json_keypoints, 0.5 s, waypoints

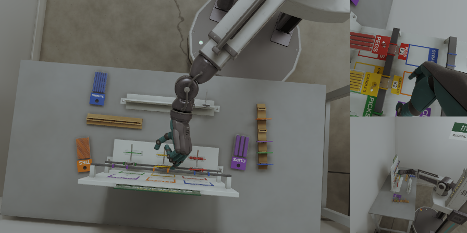R 717 -173 994, 76 -42 -49, 56 81 17, 41, tips 15 6 122, 16 88 122, 7 36 87, -9 32 78, -18 32 70. Base. Camera 689 -154 2066, -9 -3 -99, -35 94 0
{"arm": {"points": [625.6, -122.0, 1053.7, 699.9, -197.2, 989.3, 733.9, -147.8, 999.5], "thumb": [15.4, 6.4, 122.1], "index": [15.5, 88.1, 122.3], "middle": [6.6, 36.3, 86.6], "ring": [-9.0, 31.8, 78.1], "little": [-18.5, 32.2, 70.1]}, "base": [0.0, 0.0, 0.000]}

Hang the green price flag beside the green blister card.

{"arm": {"points": [645.9, -86.5, 1049.5, 693.4, -178.6, 981.8, 741.1, -145.1, 996.5], "thumb": [15.4, 6.5, 122.0], "index": [15.6, 87.4, 122.0], "ring": [-9.1, 31.6, 77.6], "little": [-18.0, 32.0, 69.9]}, "base": [0.1, 0.4, 0.000]}
